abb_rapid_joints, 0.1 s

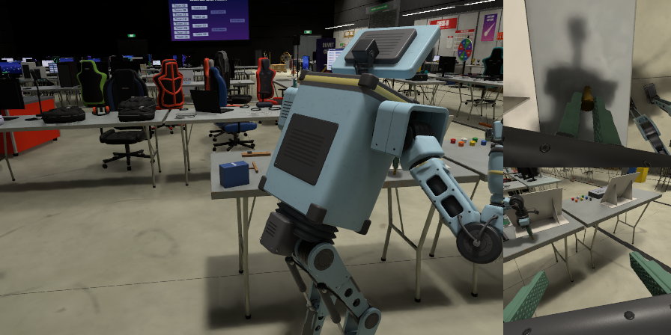R joints 16 46 70 141 -74 88 -15, 319 -388 356, 78 50 -36, 59 -79 18, 110. L joints 100 35 -83 73 -101 85 -1, 601 255 49, 0 0 -100, -62 -78 0, 16. Torso joints 425. Base. Camera -826 -968 611, 44 85 -30, 88 -47 -2
T_ROB_R: MoveAbsJ [15.7,45.8,69.8,141.2,-73.7,88.2,-15.0], vmax, fine, tool0;
T_ROB_R: g_MoveTo 110.0;
T_ROB_L: MoveAbsJ [100.4,34.9,-83.3,72.5,-100.7,85.0,-1.1], vmax, fine, tool0;
T_ROB_L: g_MoveTo 16.5;
Set_torso [424.6];
Set_base [0.0,0.0,0.0];

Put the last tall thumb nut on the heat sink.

T_ROB_L: MoveAbsJ [100.7,35.0,-83.2,72.8,-100.5,85.4,-1.0], vmax, fine, tool0;
T_ROB_L: g_MoveTo 0.5;
Set_base [-0.2,0.1,0.0];
